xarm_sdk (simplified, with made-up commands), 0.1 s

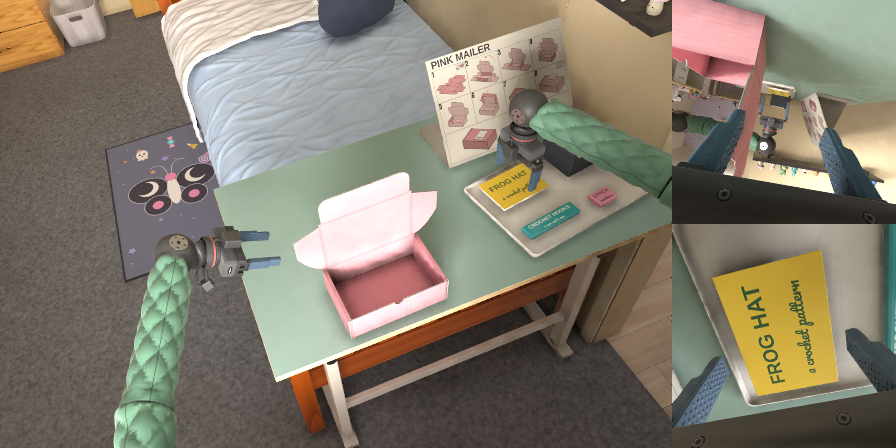R 974 -389 73, 0 0 -100, -99 -14 0, 110. L 948 276 155, 2 -90 -43, 100 3 0, 70. Base. Camera 123 327 1129, 64 -16 -75, -36 -93 -10
right.set_servo_cartesian([974.4, -388.6, 73.1, 179.9, 0.1, -81.9])
right.set_gripper_position(848)
left.set_servo_cartesian([948.4, 275.8, 155.2, -179.8, 64.8, 91.6])
left.set_gripper_position(542)
base.move(0.0, 0.0, 0.0)

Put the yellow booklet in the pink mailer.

right.set_servo_cartesian([974.1, -387.7, 49.6, 179.9, 0.0, -81.9])
left.set_servo_cartesian([948.7, 275.6, 154.9, -179.7, 64.8, 91.7])
